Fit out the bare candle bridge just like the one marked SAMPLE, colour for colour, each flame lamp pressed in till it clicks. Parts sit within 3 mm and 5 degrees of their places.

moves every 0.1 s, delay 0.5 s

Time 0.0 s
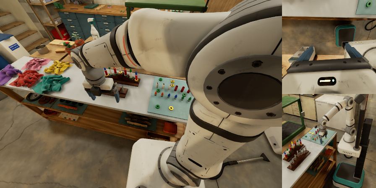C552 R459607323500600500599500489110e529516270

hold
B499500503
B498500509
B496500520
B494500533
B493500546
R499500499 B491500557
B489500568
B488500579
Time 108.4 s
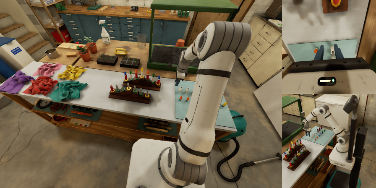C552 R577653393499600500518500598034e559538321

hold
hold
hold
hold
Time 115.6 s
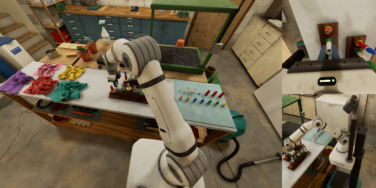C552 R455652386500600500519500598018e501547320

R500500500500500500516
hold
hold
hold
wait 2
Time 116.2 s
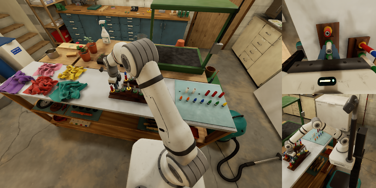C552 R455655386500600500519500598018e500548320

R500489500
R501476500
R507462499
R515455499
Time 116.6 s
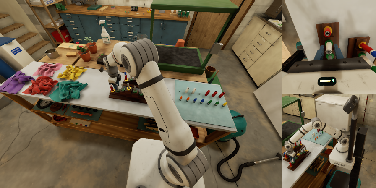C552 R455655386500600500519500598034e500548320

R530461499
R545473499
R554484499
R556491499
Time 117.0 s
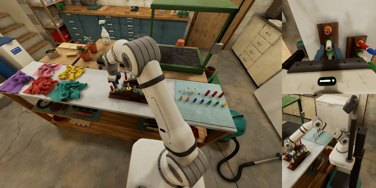C552 R456646386500600500519500598034e503544317

R556496499
R556498500
R557500499
R557503499
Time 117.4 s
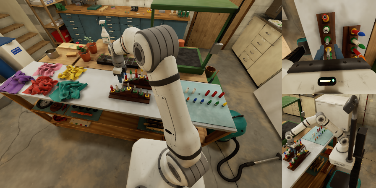C552 R473633385500600500519500598034e514535312

R557504499
R557505499
R556505499
R556506499
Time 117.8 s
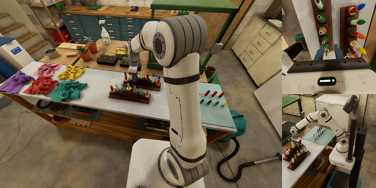C552 R497632385499600500519500598034e525529308

R556507500
R556508499
R556508499
R556508499
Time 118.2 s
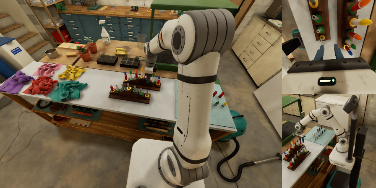C552 R522634385499600500519500598034e535527307

R556509499
R556510499
R556510499
R556510499
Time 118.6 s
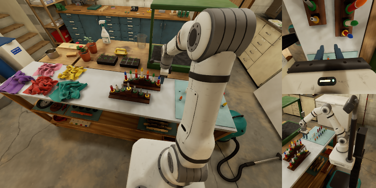C552 R546638385499600500518500598034e544527308

R555510499
R555511500
R556511500
R556512499
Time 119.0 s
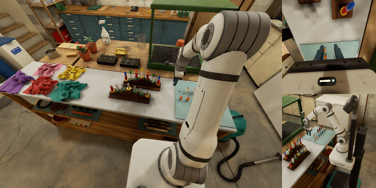C552 R570642384499600499518501598034e554529310

R555512499
R555513499
R555513499
R554514499
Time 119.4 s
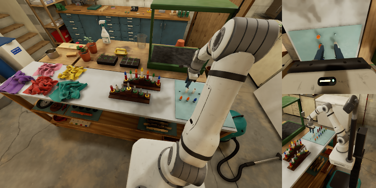C552 R594646384499600499518501598034e566534314

R551514499
R546514499
R533512499
R520510500
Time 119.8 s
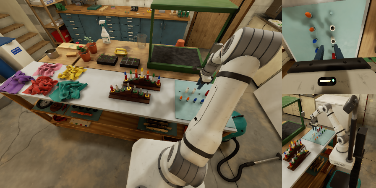C552 R618652383499600499518501598034e578541318

R509505500
hold
hold
hold
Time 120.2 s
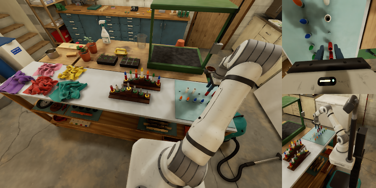C552 R637658383499600499519501598034e589550320

hold
hold
hold
R500505500
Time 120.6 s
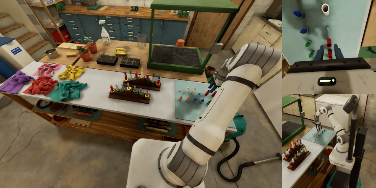C552 R639659383500600499519501598034e591551321

R499510500
R499512500
R500512500
R500512500
R500511500
R500511500
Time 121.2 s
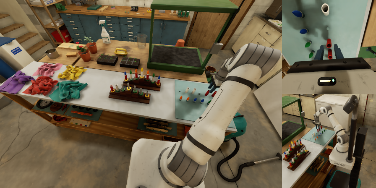C552 R639661383500600500519500598034e591552322

R500510500
R500506500
hold
hold
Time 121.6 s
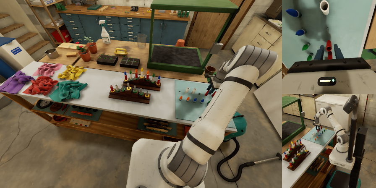C552 R639666383500600499519501598034e592555323

R500500500501500500466
R500500500
R500499499500500500500
hold
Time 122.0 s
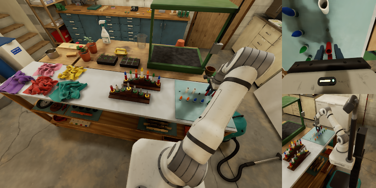C552 R639669383500600499519501598034e593556324

hold
R500500500
hold
hold
R500491500
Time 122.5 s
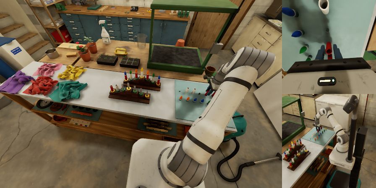C552 R639669383500600500518500598020e593556324

R498481500
R487472500
R473468500
R460470500
R452476499
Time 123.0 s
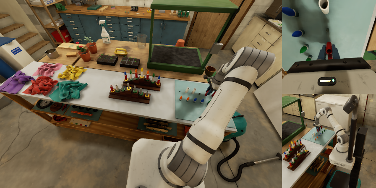C552 R639668383500600500518500598019e592555323

R448481500
R447483500
R447485500
R447486500
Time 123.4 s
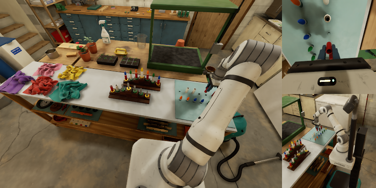C552 R629656383500600500518500598019e584546319

R446487500
R446487500
R446487500
R446488500
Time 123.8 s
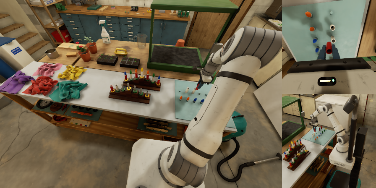C552 R606648383501600500518500598019e571536315

R445489500
R445489500
R446489501
R446489500
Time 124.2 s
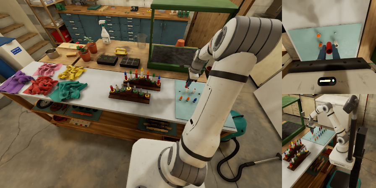C552 R583643383501600500519500598019e560530311

R446489500
R445490500
R445491500
R445491501
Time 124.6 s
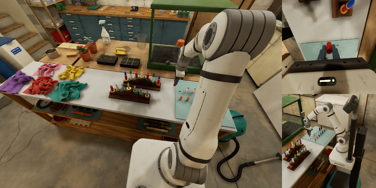C552 R560638383501600500518500598019e549527307

R445490500
R445491500
R446492500
R446492501
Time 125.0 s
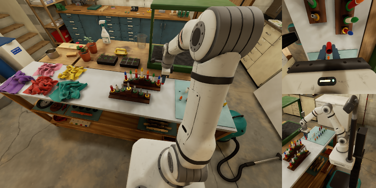C552 R536634383501600500519500598019e540525305

R445492501
R445493500
R445493500
R446494500
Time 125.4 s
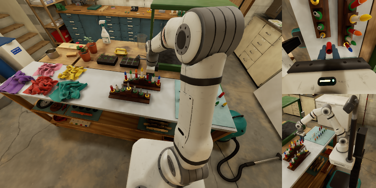C552 R513630383501600500519500598019e532526304

R448495500
R453497500
R466500500
R479502500
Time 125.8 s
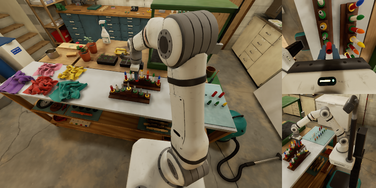C552 R489627384501600500519500598019e522529306

R491502500
hold
R500500500
hold
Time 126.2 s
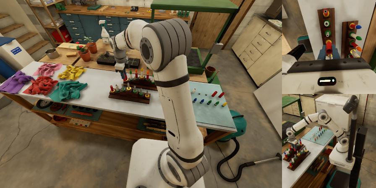C552 R470625384500600500519500598019e514533309

hold
hold
hold
R500510500
R500520499
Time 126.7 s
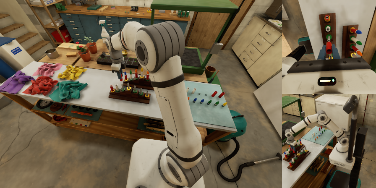C552 R467626384500600500519500598019e512534309

R500524500
R500521500
R500518500
R500518499
R500525499
R500531500
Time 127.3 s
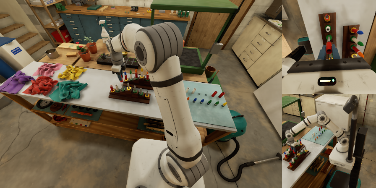C552 R467632383500600500519500598019e511535311

R500526500
R500516500
R500506500500500500500
hold
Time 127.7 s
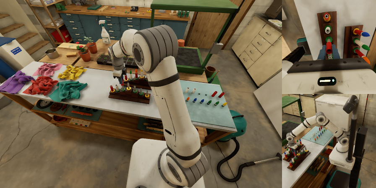C552 R467640383500600500519500598019e509538314

R500500500
hold
R501500500500500500515
R500500500
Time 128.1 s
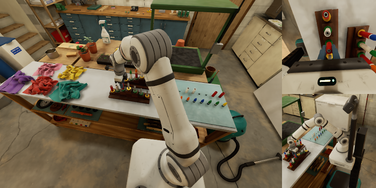C552 R467650383500600500519500598019e508541317

hold
hold
hold
hold
hold
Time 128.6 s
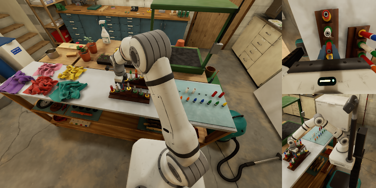C552 R467650384500600500518500598019e508541317

hold
R500489500
R501477500
R507463500
R516457501
R531465501
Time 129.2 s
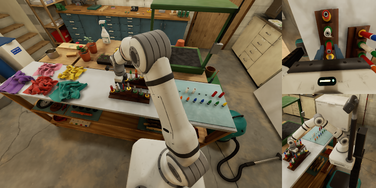C552 R467650384500600500518500598034e508541317

R546479502
R554491503
R555498503
R555503502
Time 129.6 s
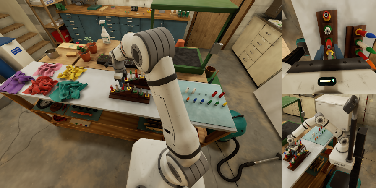C552 R469639384500600500519500598034e512535312

R555505503
R556507503
R555508503
R555510503
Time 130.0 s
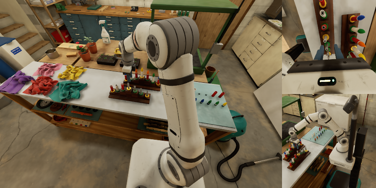C552 R488631385500600500519500598034e523530308

R554511502
R554512503
R554512503
R554513503
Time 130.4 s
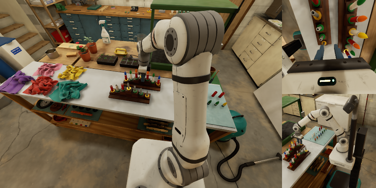C552 R512633386500600500518500598034e532528308

R554513502
R554514502
R554515503
R553515503
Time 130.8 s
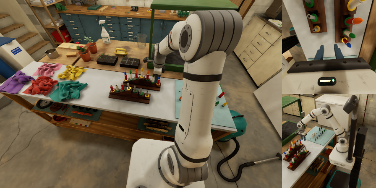C552 R536638387500600500518500598034e541528310

R553516503
R553517503
R552517503
R549518502
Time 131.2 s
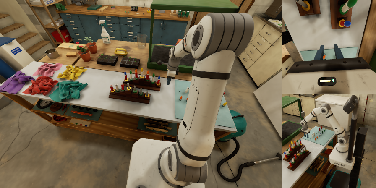C552 R559644388500600500518500598034e551531314

R544517502
R532515502
R519511501
R508505500
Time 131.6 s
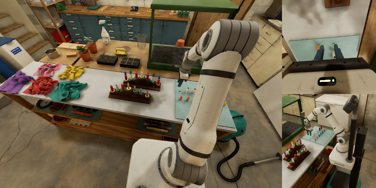C552 R582651390500600500518501598034e562537320

hold
hold
R499500500
hold
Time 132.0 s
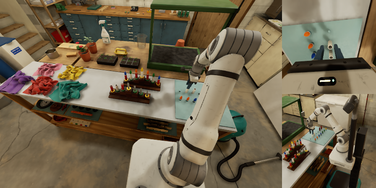C552 R598658391500600500518500598034e570542323

hold
hold
R500505500
R500510500
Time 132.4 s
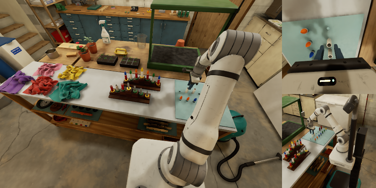C552 R599659391500600500518500598034e570543323

R500512500
R500512500
R500512500
R500512500
R500511500
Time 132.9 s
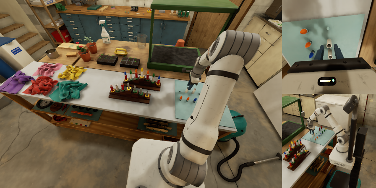C552 R599661391500600500518500598034e571544324

R500509499
R500506499
R500502500
hold
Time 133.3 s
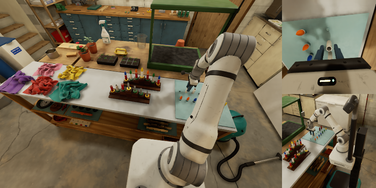C552 R599666391500600500518500598034e572546327

R500499500500500500466
R500500500
R500500500
hold
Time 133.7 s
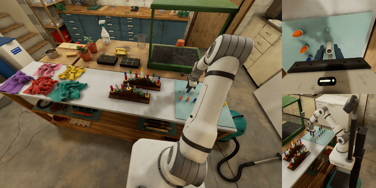C552 R599669391500600500518500598034e572547328

hold
hold
hold
hold
R500491500
